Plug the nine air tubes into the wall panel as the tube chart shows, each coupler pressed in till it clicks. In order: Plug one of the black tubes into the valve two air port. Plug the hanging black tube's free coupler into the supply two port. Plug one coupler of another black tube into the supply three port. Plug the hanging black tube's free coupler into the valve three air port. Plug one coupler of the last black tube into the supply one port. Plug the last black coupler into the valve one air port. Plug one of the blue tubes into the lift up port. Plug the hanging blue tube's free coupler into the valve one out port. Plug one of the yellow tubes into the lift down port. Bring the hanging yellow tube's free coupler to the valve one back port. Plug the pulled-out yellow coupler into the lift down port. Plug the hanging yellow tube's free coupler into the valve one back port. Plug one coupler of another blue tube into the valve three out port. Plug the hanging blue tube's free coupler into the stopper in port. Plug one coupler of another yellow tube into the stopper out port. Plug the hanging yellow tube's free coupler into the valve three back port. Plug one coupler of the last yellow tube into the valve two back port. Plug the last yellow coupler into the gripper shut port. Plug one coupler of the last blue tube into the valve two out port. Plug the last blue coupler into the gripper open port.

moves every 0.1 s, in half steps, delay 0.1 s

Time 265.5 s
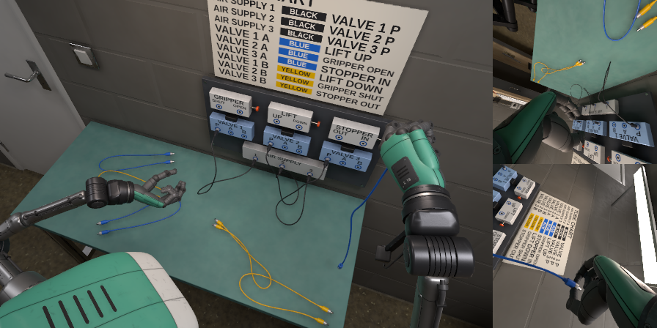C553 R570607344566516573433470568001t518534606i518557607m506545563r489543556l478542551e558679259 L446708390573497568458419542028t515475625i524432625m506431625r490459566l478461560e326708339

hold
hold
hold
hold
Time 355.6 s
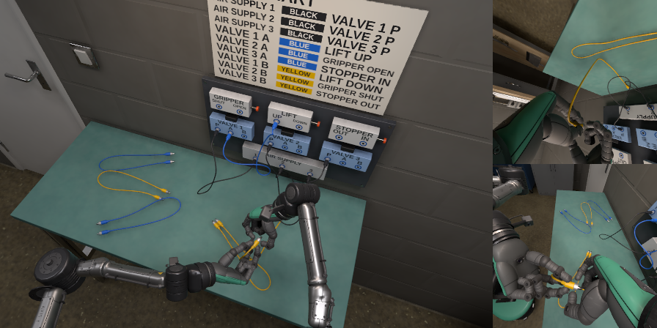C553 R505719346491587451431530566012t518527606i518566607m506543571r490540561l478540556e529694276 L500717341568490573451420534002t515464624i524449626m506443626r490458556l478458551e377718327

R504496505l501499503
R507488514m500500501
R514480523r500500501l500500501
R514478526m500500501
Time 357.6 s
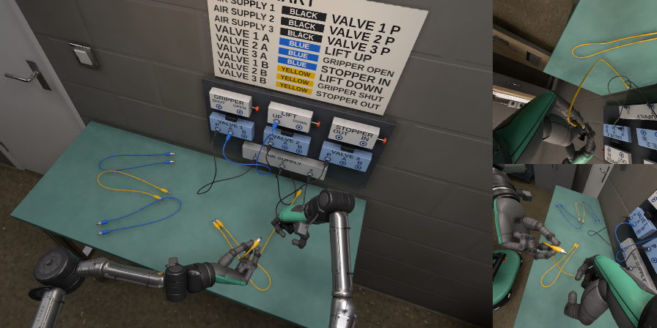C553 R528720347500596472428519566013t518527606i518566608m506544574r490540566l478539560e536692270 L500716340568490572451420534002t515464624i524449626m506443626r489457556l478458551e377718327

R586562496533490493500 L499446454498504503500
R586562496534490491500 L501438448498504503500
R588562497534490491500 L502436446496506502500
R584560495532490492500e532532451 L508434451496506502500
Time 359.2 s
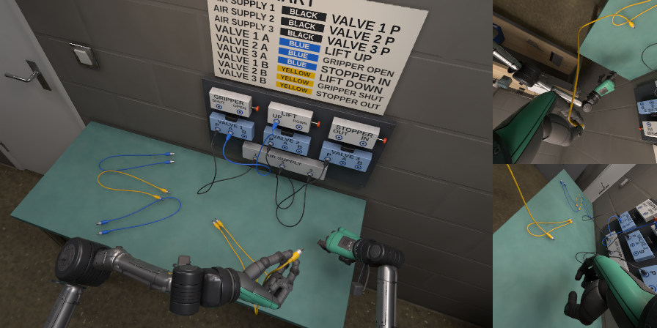C553 R562744347513598516421501561013t518527606i518566608m506544574r490540566l478539560e554707249 L517667313578500562463419546002t515464624i524449625m506443626r489457556l478458551e406686321

hold
hold
hold
hold
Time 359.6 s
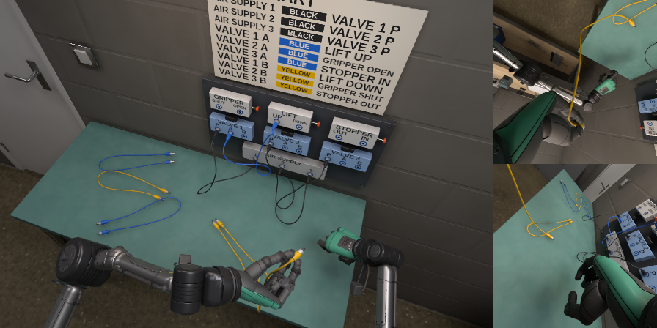C553 R562744347513598516421501561013t518527606i518566608m506544574r490540566l478539560e554707249 L518666312579500562463419546002t515464624i524449625m506443626r489457556l478458551e407685320

hold
hold
hold
hold
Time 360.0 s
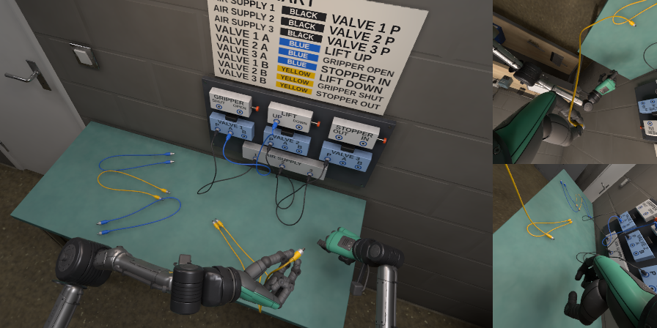C553 R562744347513598516421501561013t518527606i518566608m506544574r490540566l478539560e554707249 L518666313579500562463419546002t515464624i524449625m506443626r489457556l478458551e407685320

hold
hold
hold
hold
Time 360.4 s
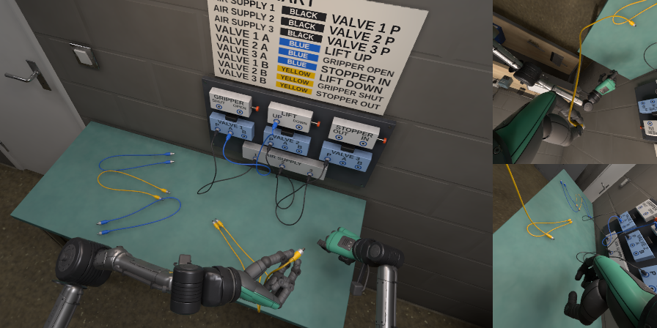C553 R562744347513598516421501561013t518527606i518566608m506544574r490540566l478539560e554707249 L518666313579500562463419546002t515464624i524449625m506443626r489457556l478458551e407685320

hold
hold
hold
hold
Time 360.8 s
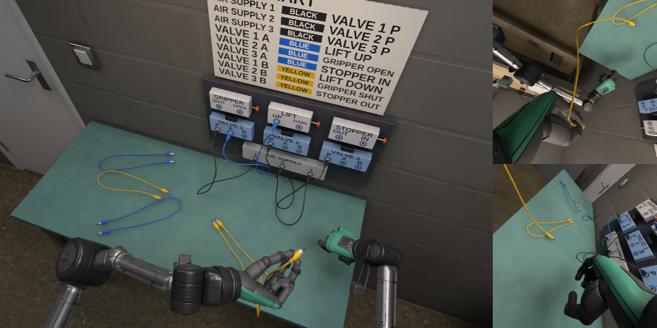C553 R562744347513598516421501561013t518527606i518566608m506544574r490540566l478539560e554707249 L518666313579500562463419546002t515464624i524450625m506443626r489457556l478458551e407685320

hold
hold
hold
hold
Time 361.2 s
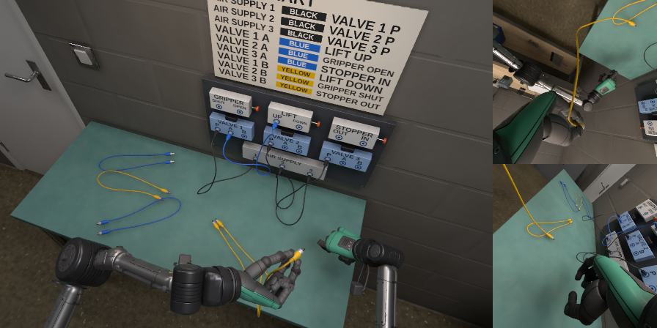C553 R562744347513598516421501561013t518527606i518566608m506544574r490540566l478539560e554707249 L518666313579500562463419546002t515464624i524450625m506443626r489457556l478458551e407685320

hold
hold
hold
hold
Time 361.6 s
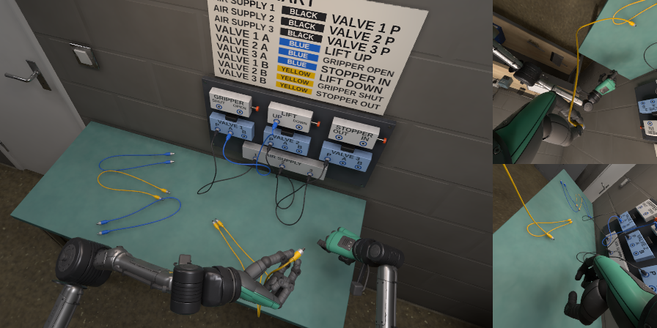C553 R562744347513598516421501561013t518527606i518566608m506544574r490540566l478539560e554707249 L518666313579500562463419546002t515464624i524450625m506443626r489457556l478458551e407685320

hold
hold
hold
hold
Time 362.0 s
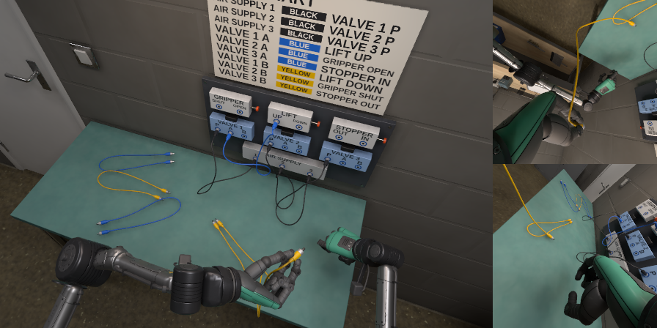C553 R562744347513598516421501561013t518527606i518566608m506544574r490540566l478539560e554707249 L518666313579500562463419546002t515464624i524450625m506443626r489457556l478458551e407685320

hold
hold
hold
hold
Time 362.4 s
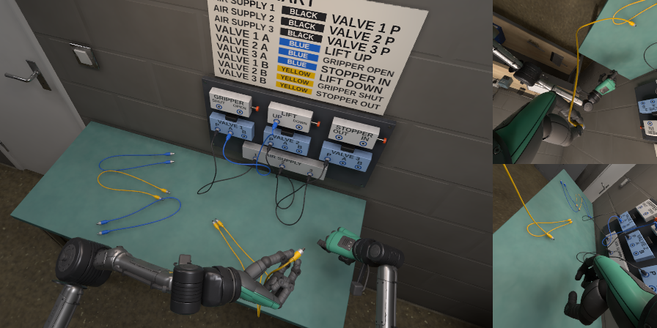C553 R562744347513598516421501561013t518527606i518566608m506544574r490540566l478539560e554707249 L518666313579500562463419546002t515464624i524450625m506443626r489457556l478458551e407685320

hold
hold
hold
hold
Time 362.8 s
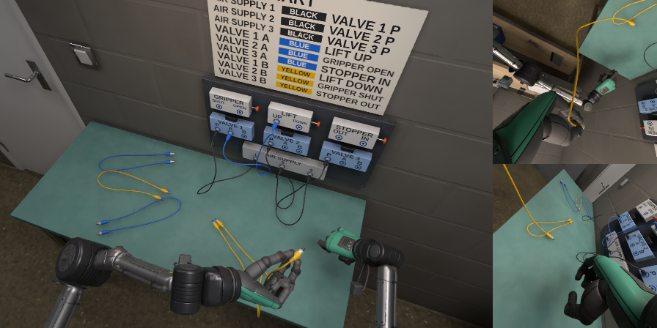C553 R562744347513598516421501561013t518527606i518566608m506544574r490540566l478539560e554707249 L518666313579500562463419546002t515464624i524450625m506443626r489457556l478458551e407685320

hold
hold
hold
hold
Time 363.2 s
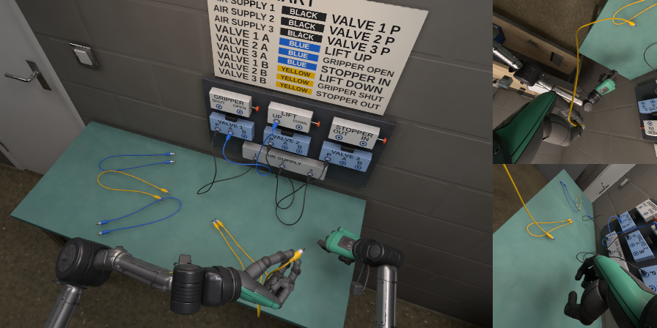C553 R562744347513598516421501561013t518527606i518566608m506544574r490540566l478539560e554707249 L518666313579500562463419546002t515464624i524450625m506443626r489457556l478458551e407685320

hold
hold
hold
hold
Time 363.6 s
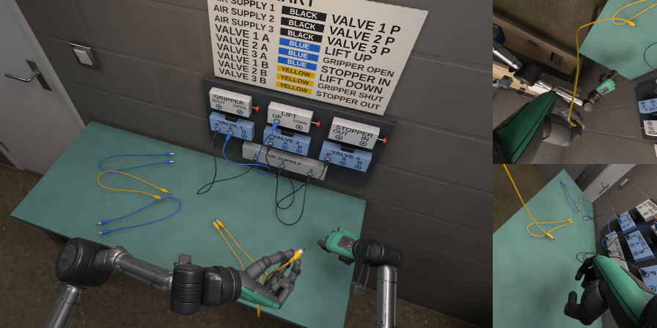C553 R562744347513598516421501561013t518527606i518566608m506544574r490540566l478539560e554707249 L518666313579500562463419546002t515464624i524450625m506443626r489457556l478458551e407685320

hold
hold
hold
hold
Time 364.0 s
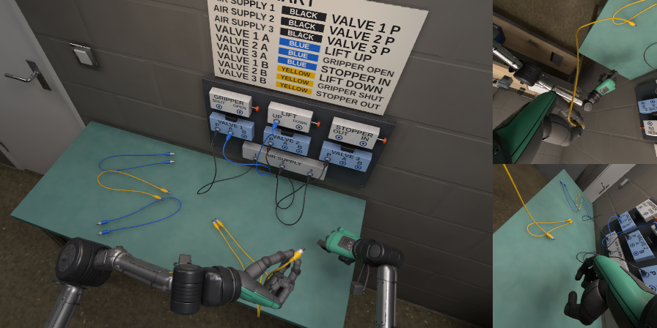C553 R562744347513598516421501561013t518527606i518566608m506544574r490540566l478539560e554707249 L518666313579500562463419546002t515464624i524450625m506443626r489457556l478458551e407685320

hold
hold
hold
hold
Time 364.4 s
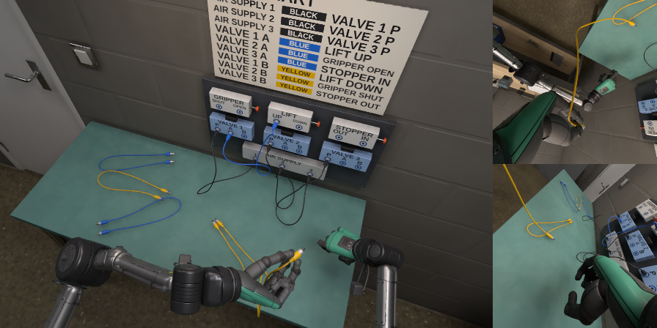C553 R562744347513598516421501561013t518527606i518566608m506544574r490540566l478539560e554707249 L518666313579500562463419546002t515464624i524450625m506443626r489457556l478458551e407685320

hold
hold
hold
hold
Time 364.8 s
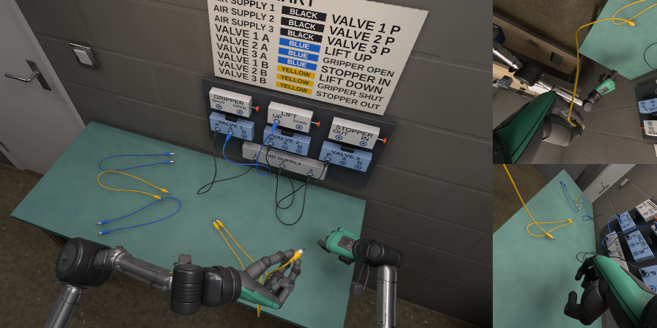C553 R562744347513598516421501561013t518527606i518566608m506544574r490540566l478539560e554707249 L518666313579500562463419546002t515464624i524450625m506443626r489457556l478458551e407685320

hold
hold
hold
hold
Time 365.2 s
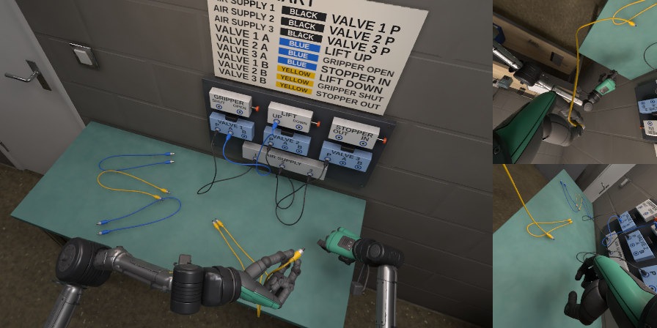C553 R562744347513598516421501561013t518527606i518566608m506544574r490540566l478539560e554707249 L518666313579500562463419546002t515464624i524450625m506443626r489457556l478458551e407685320

hold
hold
hold
hold
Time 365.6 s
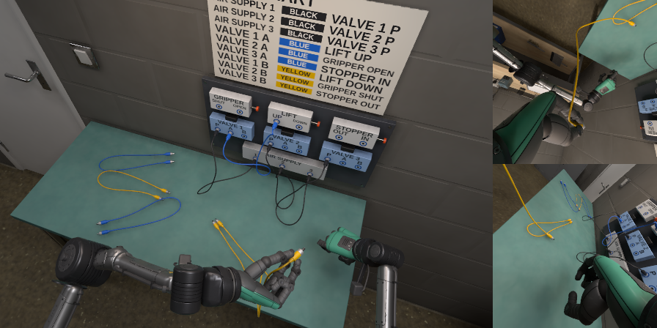C553 R562744347513598516421501561013t518527606i518566608m506544574r490540566l478539560e554707249 L518666313579500562463419546002t515464624i524450625m506443626r489457556l478458551e407685320

hold
hold
hold
hold
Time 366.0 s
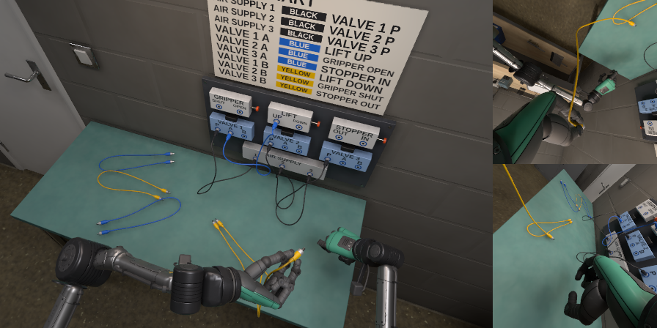C553 R562744347513598516421501561013t518527606i518566608m506544574r490540566l478539560e554707249 L518666313579500562463419546002t515464624i524450625m506443626r489457556l478458551e407685320

hold
hold
hold
hold
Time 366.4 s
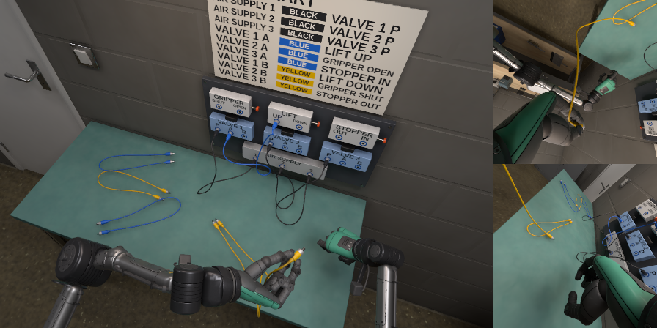C553 R562744347513598516421501561013t518527606i518566608m506544574r490540566l478539560e554707249 L518666313579500562463419546002t515464624i524450625m506443626r489457556l478458551e407685320

hold
hold
hold
hold
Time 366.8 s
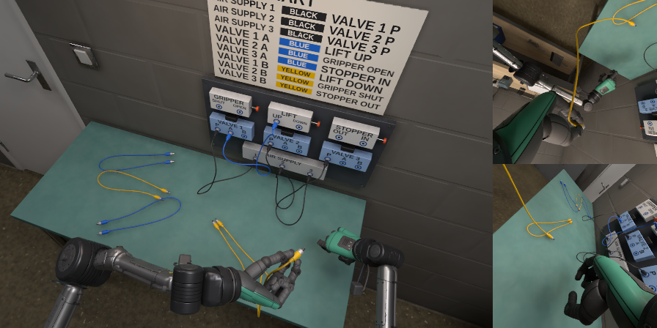C553 R562744347513598516421501561013t518527606i518566608m506544574r490540566l478539560e554707249 L518666313579500562463419546002t515464624i524450625m506443626r489457556l478458551e407685320

hold
hold
hold
hold
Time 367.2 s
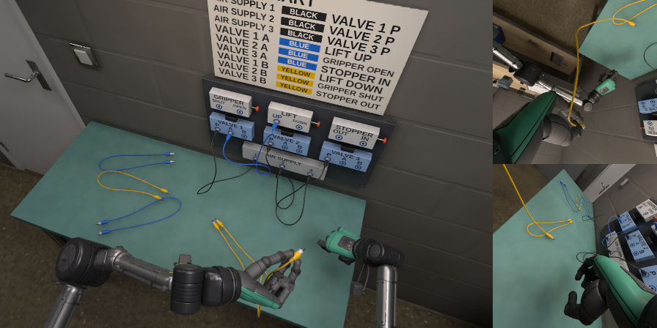C553 R562744347513598516421501561013t518527606i518566608m506544574r490540566l478539560e554707249 L518666313579500562463419546002t515464624i524450625m506443626r489457556l478458551e407685320

hold
hold
hold
hold
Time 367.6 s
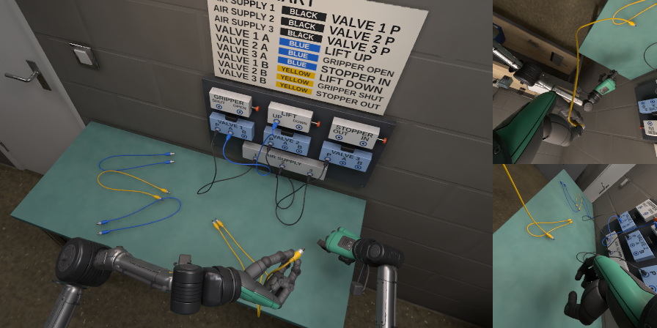C553 R562744347513598516421501561013t518527606i518566608m506544574r490540566l478539560e554707249 L518666313579500562463419546002t515464624i524450625m506443626r489457556l478458551e407685320

hold
hold
hold
hold
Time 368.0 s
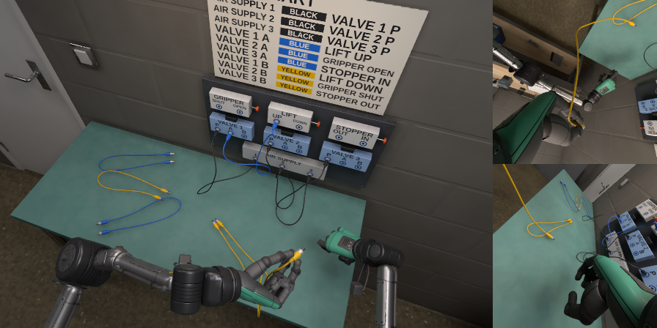C553 R562744347513598516421501561013t518527606i518566608m506544574r490540566l478539560e554707249 L518666313579500562463419546002t515464624i524450625m506443626r489457556l478458551e407685320

hold
hold
hold
hold
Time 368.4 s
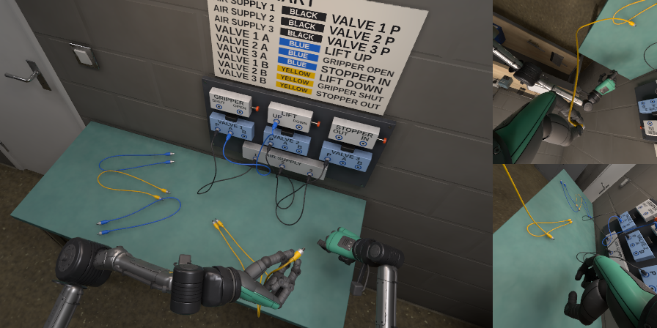C553 R562744347513598516421501561013t518527606i518566608m506544574r490540566l478539560e554707249 L518666313579500562463419546002t515464624i524450625m506443626r489457556l478458551e407685320

R494498501
R468500505496498502500
R436502513494496506500
R409504519491494506500
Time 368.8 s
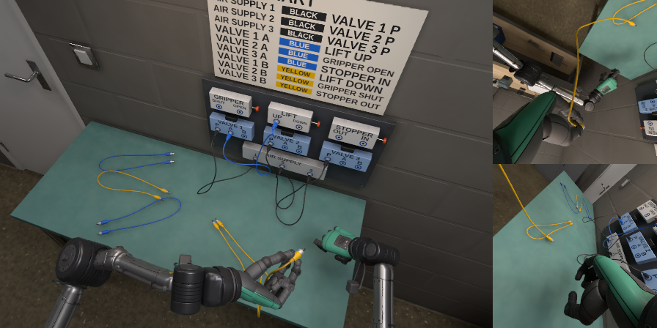C553 R557744348511598514420501560013t518527606i518566608m506544574r490540566l478539560e553707250 L518666312579500562463419546002t515464624i524450625m506443626r489457556l478458551e407685320

R395502522491492506500e485498526
R389502523491492506500e481494533
R390506522488492507500e475498539
R393520521488490507500e471506541
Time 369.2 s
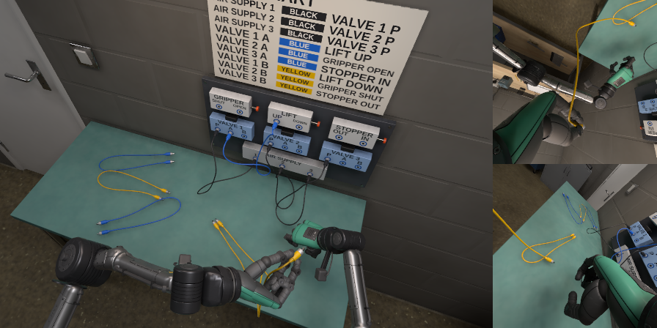C553 R535745353506599508417501556013t518527606i518566608m506544574r490540566l478539560e550707256 L518666313579500562463419546002t515464624i524450625m506443626r489457556l478458551e407685320

R401534519490492508500e471514541
R425536516493494507500e476516532
R452532512495496504500 Le496494499
R475522505496498502500
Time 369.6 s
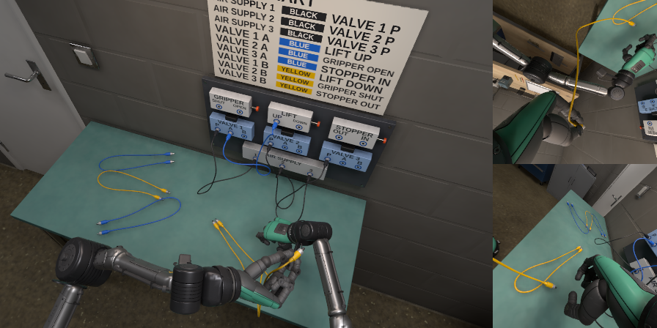C553 R516751357501600501414500551013t518527606i518566608m506544574r490540566l478539560e544709264 L518666313579500562463419546002t515464624i524450625m506443626r489457556l478458551e407685320

R487510501499498502500 L499498497
R496504499
hold
hold
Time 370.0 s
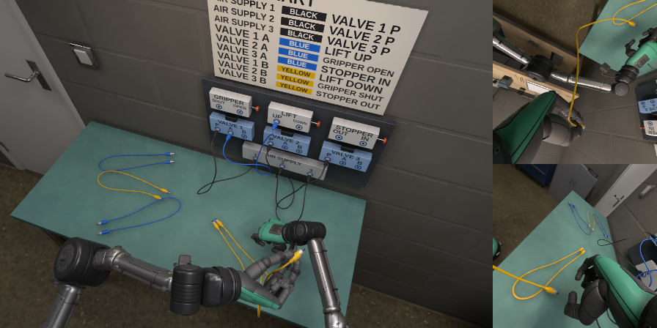C553 R514754357500600500413500550013t518527606i518566608m506544574r490540566l478539560e543711266 L518666312579500562463419546002t515464624i524450625m506443626r489457556l478458551e407685320

hold
hold
hold
hold
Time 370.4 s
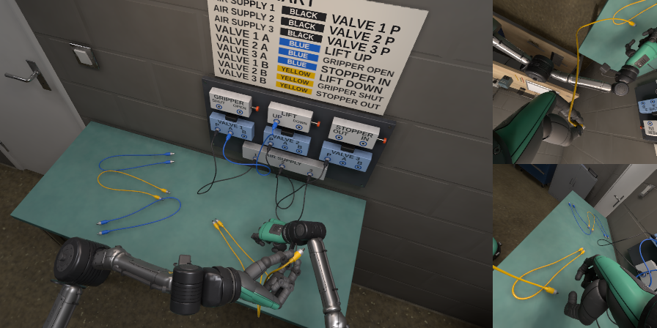C553 R514754357500600500413500550013t518527606i518566608m506544574r490540566l478539560e543711266 L518666312579500562463419546002t515464624i524450625m506443626r489457556l478458551e407685320

hold
hold
hold
hold
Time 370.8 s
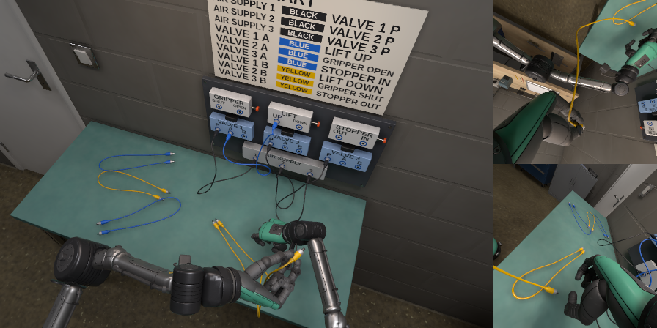C553 R514754357500600500413500550013t518527606i518566608m506544574r490540566l478539560e543711266 L518666312579500562463419546002t515464624i524450625m506443627r489457556l478458551e407685320

hold
hold
hold
hold
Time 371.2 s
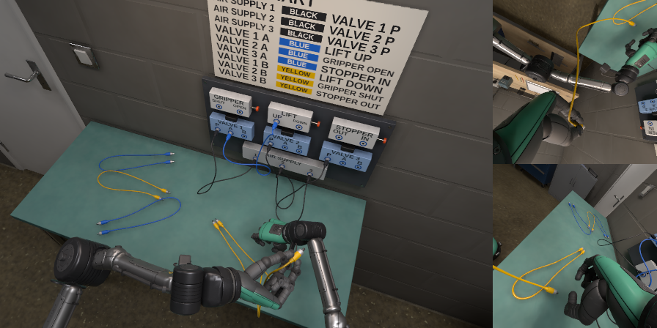C553 R514754357500600500413500550013t518527606i518566608m506544574r490540566l478539560e543711266 L518666312579500562463419546002t515464624i524450625m506443627r489457556l478458551e407685320

hold
hold
hold
hold
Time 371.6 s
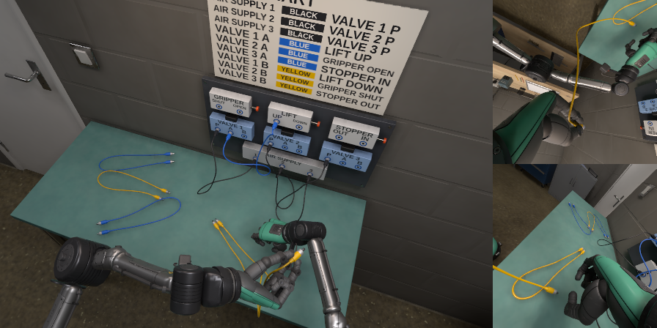C553 R514754357500600500413500550013t518527606i518566608m506544574r490540566l478539560e543711266 L518666312579500562463419546002t515464624i524450625m506443627r489457556l478458551e407685320

hold
hold
R496536495500492500500
R492572490500482500500
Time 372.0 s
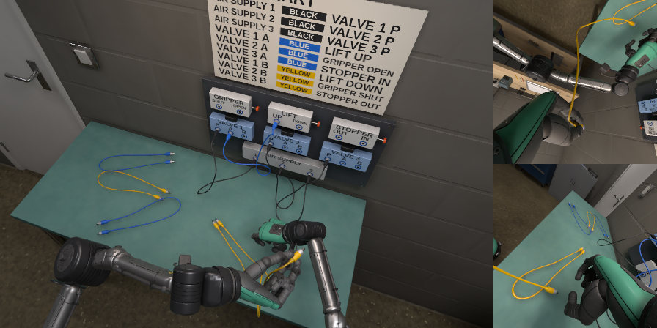C553 R514754357500600500413500549013t518527606i518566608m506544574r490540566l478539560e543711266 L518666312579500562463419546002t515464624i524450625m506443627r489457556l478458551e407685320

R490588489500478500500
R493580493502480501500
R496560495500488500500
R498536496500496500500
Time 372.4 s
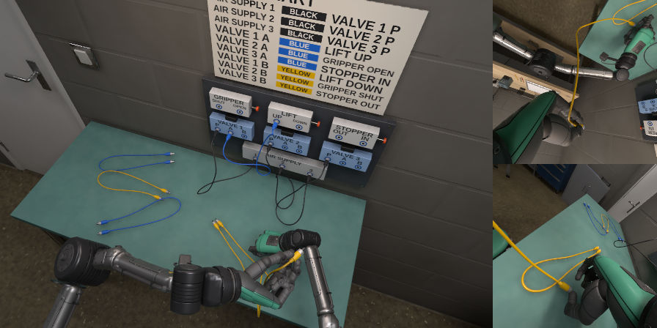C553 R512772355500600500407500536013t518527606i518566608m506544574r490540566l478539560e540719267 L518666313579500562463419546002t515464624i524450625m506443627r489457556l478458551e407685320

R498520499e500502500
R500516500
R500510500
hold
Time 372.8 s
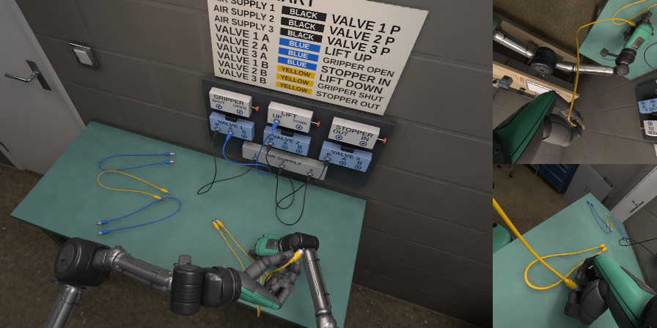C553 R512777355500600500407500536013t518527606i518566608m506544574r490540566l478539560e540721268 L518666312579500562463419546002t515464624i524450625m506443627r489457556l478458551e407685320

hold
hold
hold
hold
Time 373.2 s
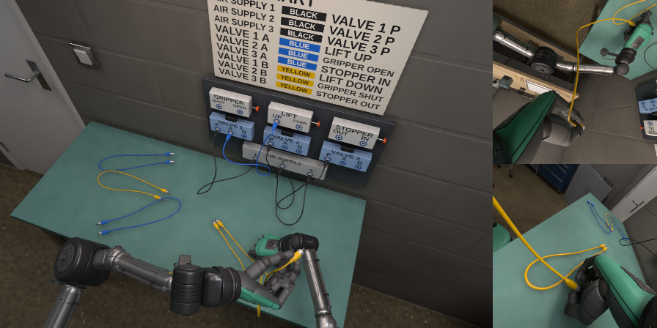C553 R512777355500600500407500536012t518527606i518566607m506544574r490540566l478539560e540721268 L518666312579500562463419546002t515464624i524450625m506443627r489457556l478458551e407685320

Ri499501501
hold
R500502500
R500506500
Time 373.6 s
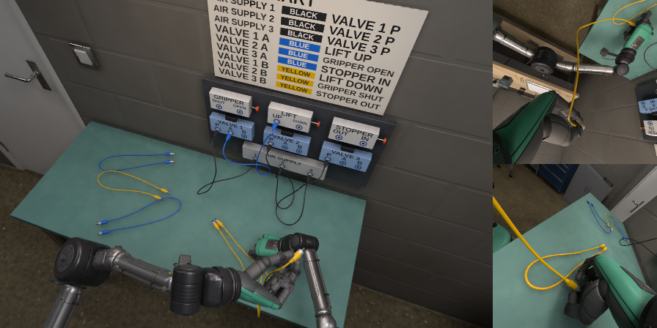C553 R512777355500600500407500536012t518527606i517566608m506544574r490540566l478539560e540721267 L518666312579500562463419546002t515464624i524450625m506443627r489457556l478458551e407685320

hold
hold
hold
hold
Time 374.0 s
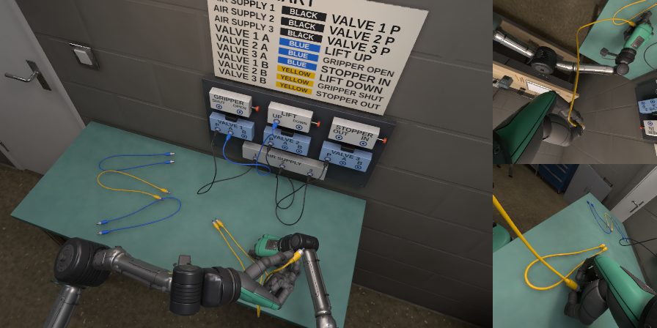C553 R512777355500600500407500536012t518528606i517566607m506544574r490540566l478539560e540721268 L518666312579500562463419546002t515464624i524450625m506443627r489457556l478458551e407685320

Rt500503500i500498501
Rt500505500i501496501
hold
Ri500496500
